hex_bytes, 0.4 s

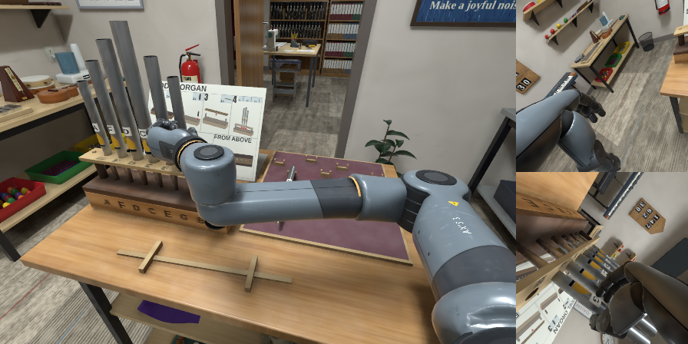R -171 226 512, 1 1 100, -100 2 1, 29, tips 17 24 123, 26 69 125, 6 70 125, -13 40 66. L -574 186 91, 0 100 1, 69 1 -73, 68, tips 17 -4 124, 27 -89 125, 6 -89 125, -13 -40 66. Base. Head -25 33. Camera 474, 0 54 84, 100 0 0

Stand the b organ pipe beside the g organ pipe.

7F98007257FD81D800B048008008008008008008008008008008008008008008008008008004B0800800800800800800800800800800800800800800800800800
